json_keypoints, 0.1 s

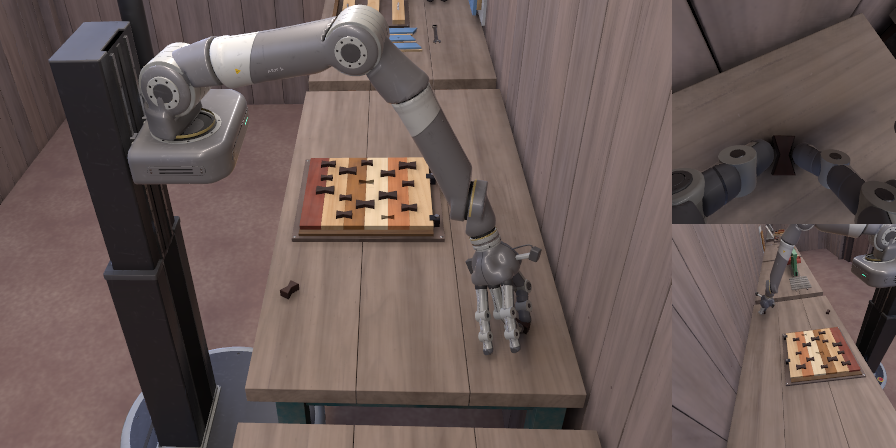R 756 -205 26, 40 -36 -84, -53 -84 11, 15, tips 0 -21 175, 30 96 175, 0 18 178, -30 100 175. Base. Camera 483 -1270 1077, -8 80 -60, 100 6 -4
{"arm": {"points": [707.9, -161.2, 126.9, 765.7, -189.8, 24.1, 747.1, -219.3, 27.9], "thumb": [0.0, -20.8, 175.1], "index": [30.3, 96.3, 175.3], "middle": [0.0, 17.6, 178.0], "ring": [-30.3, 99.9, 174.7]}, "base": [0.0, 0.0, 0.000]}

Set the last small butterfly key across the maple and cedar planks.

{"arm": {"points": [708.0, -161.2, 131.2, 766.2, -189.1, 28.4, 746.8, -220.1, 32.3], "thumb": [0.0, -21.9, 175.4], "index": [30.3, 96.2, 175.4], "middle": [0.0, 17.1, 178.0], "ring": [-30.3, 99.6, 174.8]}}
